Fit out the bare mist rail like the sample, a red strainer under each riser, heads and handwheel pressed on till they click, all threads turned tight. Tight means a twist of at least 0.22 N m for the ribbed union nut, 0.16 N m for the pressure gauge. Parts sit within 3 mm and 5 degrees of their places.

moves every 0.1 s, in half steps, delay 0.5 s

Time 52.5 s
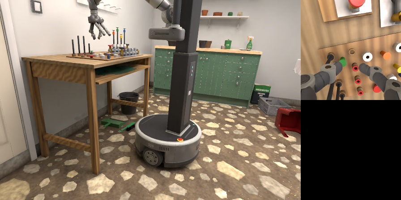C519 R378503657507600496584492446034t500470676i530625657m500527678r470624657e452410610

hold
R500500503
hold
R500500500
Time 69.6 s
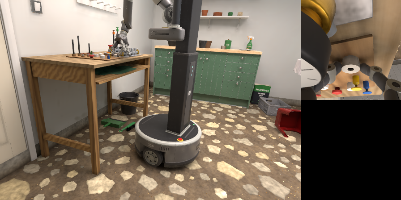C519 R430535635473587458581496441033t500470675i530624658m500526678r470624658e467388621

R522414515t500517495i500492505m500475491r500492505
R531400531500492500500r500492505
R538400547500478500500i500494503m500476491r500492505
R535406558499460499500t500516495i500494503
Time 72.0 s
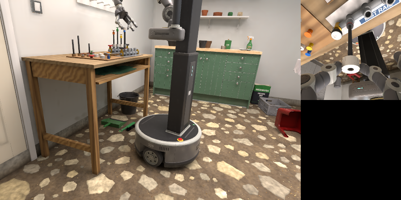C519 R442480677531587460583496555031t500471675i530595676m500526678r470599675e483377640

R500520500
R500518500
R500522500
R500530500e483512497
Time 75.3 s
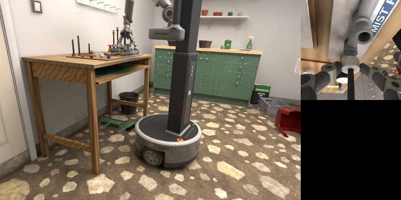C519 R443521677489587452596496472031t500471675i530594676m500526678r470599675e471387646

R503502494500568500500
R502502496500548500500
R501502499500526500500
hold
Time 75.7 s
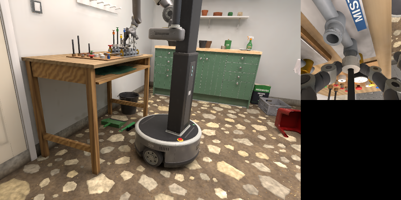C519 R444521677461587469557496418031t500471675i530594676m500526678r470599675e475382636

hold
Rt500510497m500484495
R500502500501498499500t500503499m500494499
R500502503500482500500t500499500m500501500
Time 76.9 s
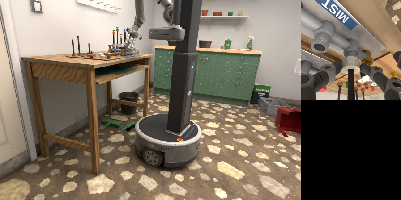C519 R444521677458587473549497413037t500468675i530594676m500529678r470599675e475382638

R492500500500412500500i500513491r500511491
R492500497500414500500i500508494r500507494
R494500497500418500500i500504496r500505496
R494500497500434500500
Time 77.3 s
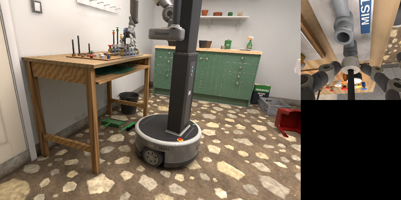C519 R444521677485587452593495463041t500467675i530607670m500531678r470609669e470388647

R497500497500454500500i500504496
R499500499500478500500i500505496
R500500500500494500500
Ri500504496
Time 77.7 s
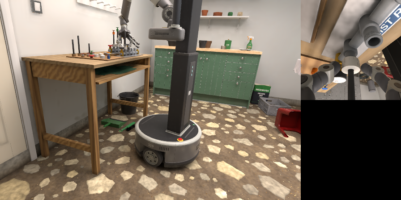C519 R443521677519587454595495529042t500466675i530623659m500531678r470622659e466393647

Ri500501499
Rt500503501m500496500
Rt500504501m500495500
R500500500500502500500m500495500
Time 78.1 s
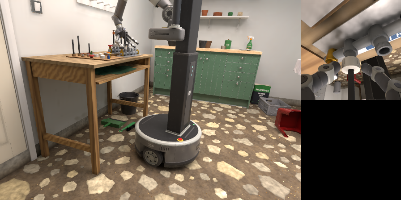C519 R442521677531587461583495556042t500466675i530623659m500531678r470625657e464394646

Rt500501500m500499500
R500500500500504500500t500506498i500497502m500491497r500499501
R501500501500520500500t500513496i500494505m500480493r500495504
R504500502500538500500t500518493i500493506m500472489r500492507
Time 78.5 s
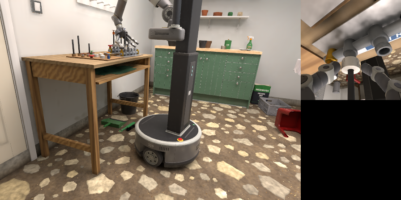C519 R442521677531587461583495556039t500467676i530625657m500530678r470625657e464394646

R506498503500560500500t500517494i500492506r500492506
R507498502500578500500t500517494i500492506m500473490r500492506e515486505
R507498502500586500500t500516495i500492506m500474491r500492506
R508498500500588500500i500492505m500475491r500492505
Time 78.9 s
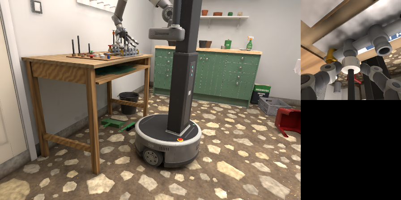C519 R442521677530587460585495553033t500471676i530623659m500527678r470624658e465394646

R508498500500588500500t500515495i500492505r500492505
R509498497500588500500i500492505m500477492r500492505
R507498496501586501500t500514496i500492505r500492505
R506498495501586501500t500513496i500492504m500478492r500493504
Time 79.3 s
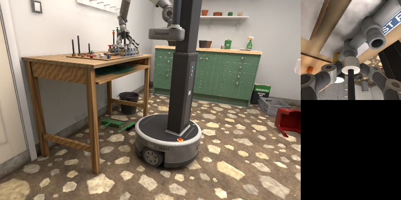C519 R443521677507587450600495505031t500472675i530614666m500526677r470614666e468391647

R506498495500586500500i500496502m500479492r500496502
R503498494500582500500i500497501m500479493
R503498494500566500500t500513496i500497501m500480493r500498500
R502498496500546500500r500498501e507490458
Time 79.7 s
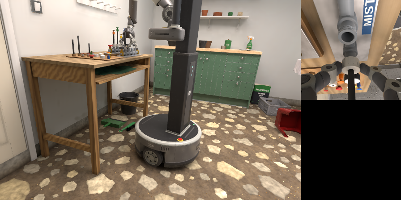C519 R444521677474586457581495441031t500472675i530604672m500526678r470605672e473385643

R501498499500524500500t500512496i500498501m500481493r500497501
Rr500497501
Rm500482494
Ri500499500m500481494
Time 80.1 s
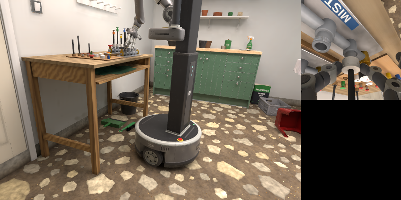C519 R444521676453586481530495405031t500471675i530598675m500526678r470599675e478379633

Rt500509498m500486496
Rt500503499m500495499
R500498500500496500500t500499500i500501500m500501500
R500500503500482500500t500498500m500502500
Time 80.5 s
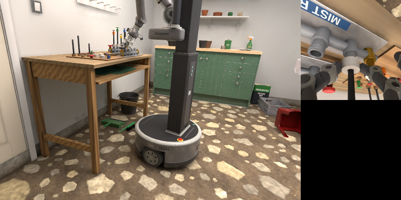C519 R444521676451586488514495401031t500471675i530595676m500526678r470595676e478379630

R498500504500460500500t500497500m500503500
R497500506500436500500t500497500
R495500507500420500500
R494500505500414500500t500499500i500502499m500502500r500502499
R493500504500412500500i500507497r500507497
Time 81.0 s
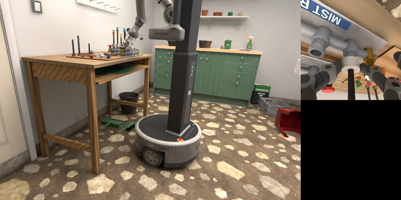C519 R444521676452586486520495402035t500469676i530595676m500528678r470595676e478379631

R494500503500412500500i500517491r500516491
R494500503499412499500t500499500i500517490r500517490
R493500501499414499500i500513491m500501500r500516490
R492500500500414500500i500509493r500513491
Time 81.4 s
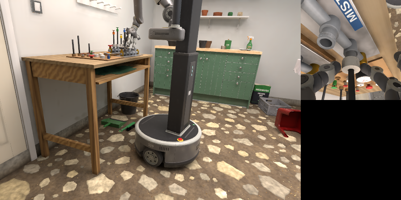C519 R444521677467587462570496428040t500467676i530595676m500530678r470595676e474384642

R493500498500414500500i500511491r500511492
R494500497500418500500r500507494
R494500497500434500500i500506495r500504496
R497500497500454500500r500502498
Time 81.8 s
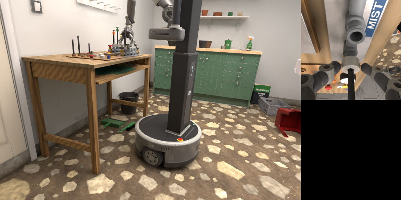C519 R443521677498587450599495488041t500466676i530613667m500531678r470613666e469390648

R499500499500478500500
R500500500500494500500
hold
hold
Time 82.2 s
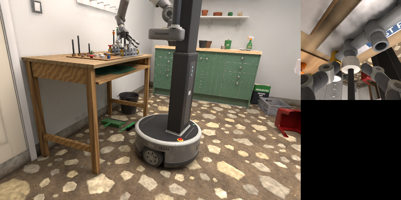C519 R442521677527587458588496547042t500466676i530623658m500532678r470623658e465394647

Rt500505500m500494500
R500500500500502500500
Rt500505500
R500500500500504500500t500502500m500496499r500499501
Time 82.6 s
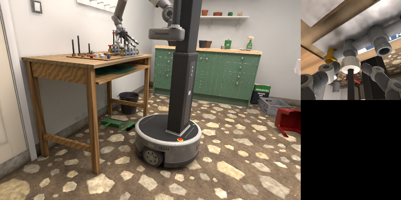C519 R442521677531587461583496556042t500466676i530624657m500532678r470625657e465394646

R501500501500520500500t500508497i500497503m500486495r500495504
R504500502500538500500t500514495i500493506m500476491r500493506
R506500503500562500500t500515495i500493506m500475491r500492506
R506498503500580500500t500516495i500492506m500475491r500492506
R507498502500586500500i500492506r500492506
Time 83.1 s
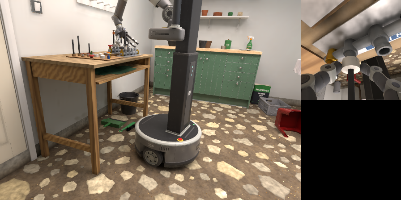C519 R442521677531587460584495555035t500470676i530624657m500528679r470625657e465394646

R508498500500586500500t500515495i500492506r500492505e519478491
R507498499500588500500i500492505m500476491r500492505
R507498499500588500500t500514496i500492505r500492505
R507498496500586500500i500494504m500477492r500492505
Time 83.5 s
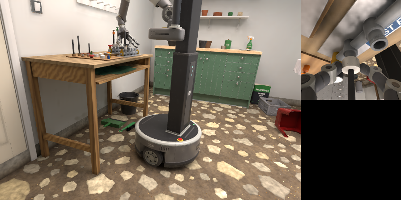C519 R443521677511587451599495513031t500472675i530617663m500526678r470616664e468392648

R506498495500586500500i500493504r500492505
R506498495500586500500i500495503r500492504
R505498493500582500500t500513496i500498501m500478492r500494503
R503500494501566499500i500498501r500496502
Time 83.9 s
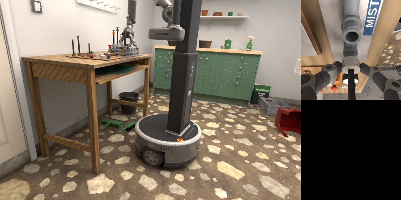C519 R444521677478586455585495448031t500472675i530607670m500526678r470607670e472386645

R502498496501546499500m500479493r500497501
R501498499500522500500t500512496
Ri500499500m500480493
Ri500499500
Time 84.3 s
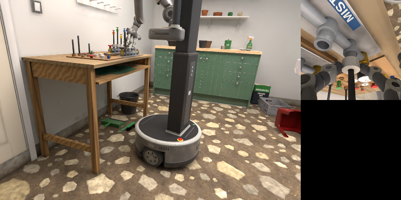C519 R444521677455586478535495407031t500471675i530601674m500526678r470597675e477380636

Ri500498500
Rt500509497i500498501m500485495
R500500500501500501500t500503499i500500501m500495499
R500498500501496501500t500499500i500501500m500501500
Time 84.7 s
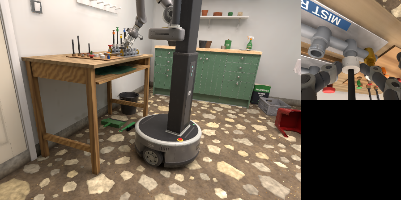C519 R444521676451586488514495401032t500471675i530600675m500526678r470594676e479378631

R499498501501478499500t500498500m500502500
R498500504500458500500t500497500m500503500
R497500506500438500500t500497500m500503500
R494500505500420500500t500498500i500502499m500503500r500502499
R494500505499412499500i500514492r500515492
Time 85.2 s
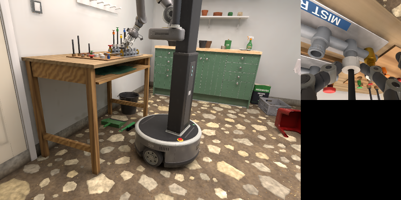C519 R444521676451586489514495401034t500470676i530599675m500527678r470594676e479378631

R494502505499412499500t500499500i500519487r500520489
R493500504500412500500i500519487r500517490
R493500501499412501500i500512490r500514490
R493500501499412499500i500508493r500512491
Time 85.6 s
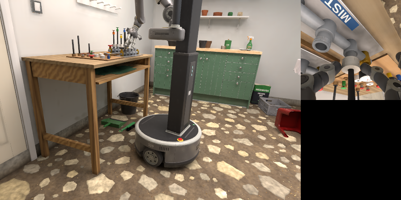C519 R444521677461587469556496417040t500467676i530599675m500531678r470594676e476382640

R493500501500412500500i500503497
R492500497500414500500i500503497r500505496
R494502497500418500500i500503497
R494500497500434500500r500501499
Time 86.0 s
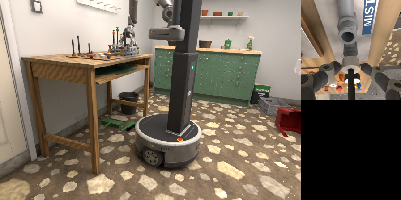C519 R443521677489587451596496471042t500467676i530621660m500532678r470615665e471388648

R496500498500454500500i500507494
R499500499501478499500
Ri500508493
R500500500500500500500i500503497
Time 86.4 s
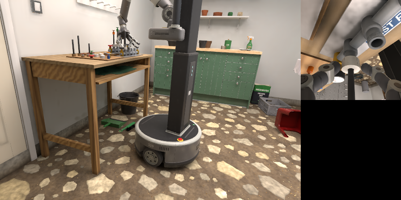C519 R443521677522587455593496537042t500466676i530618663m500532678r470624658e466393648

hold
Rt500504500m500495500
hold
R500500500500502500500t500504500m500495500
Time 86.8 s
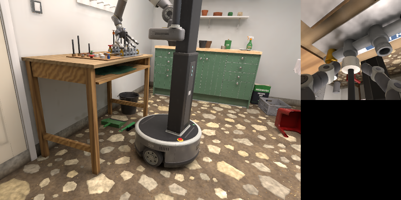C519 R442521677532587461583495556042t500466676i530624658m500532678r470625657e465394646

Rt500501500m500497499
R500500500500504500500t500507498i500496504m500486496r500496503
R501500501500520500500t500515495i500493506m500476491r500493506
R504498502500538500500t500518494i500493506m500471489r500493506
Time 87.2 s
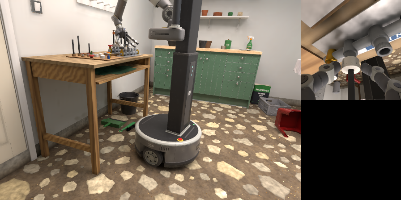C519 R442521677532587461583495556037t500469676i530625657m500529678r470625657e465394646

R504498502500560500500i500492506m500472489r500492506e511490506
R506498503500580500500t500518494i500492506m500472489r500492506
R507498502499586501500i500492506m500473489r500492506
R508498500499588501500t500516495i500492505m500473490r500492505
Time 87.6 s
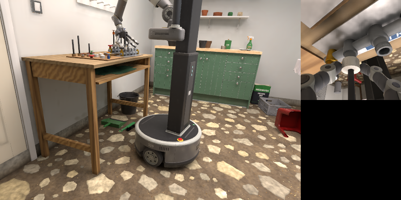C519 R442521677529587459587495550033t500471675i530622660m500527678r470621660e465394647

R507498499500588500500i500492505m500474490r500492505
R506498497501586499500i500492505m500475491r500492504
R507498496500586500500t500515495i500492504r500492504
R506498495501586501500i500494503r500493504
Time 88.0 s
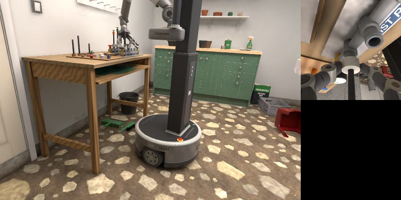C519 R443521677503586450600495496032t500471675i530612667m500526678r470612667e469391648

R506498495500586500500i500496502m500476491r500493503e520472448
R503498494500582500500i500495502
R502498496501566499500
R502498496501546499500
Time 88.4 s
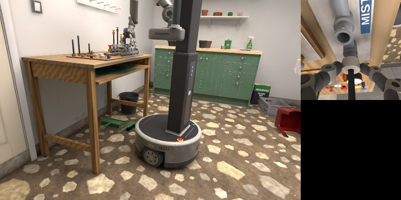C519 R444521677471586459575495435032t500471675i530603673m500526678r470602673e474384644

R501498499500522500500
hold
R500498500500500500500
hold
